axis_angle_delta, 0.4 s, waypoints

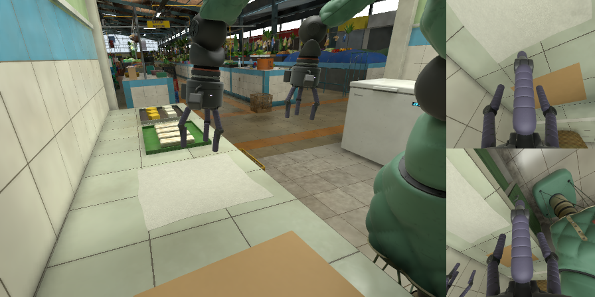R 421 185 1005, 0 10 -99, 1 -99 -10, 73. L 327 534 999, 0 14 -99, 1 -99 -14, 74. Camera -190 662 1195, 88 -31 -37, -35 -94 -4

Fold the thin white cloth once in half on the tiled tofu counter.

right position: -8.0 12.6 -8.4; rotation: 1.00 0.02 0.04 8.8; gripper: 6.7
left position: -1.0 10.8 -8.4; rotation: 1.00 0.02 0.04 11.4; gripper: 6.7
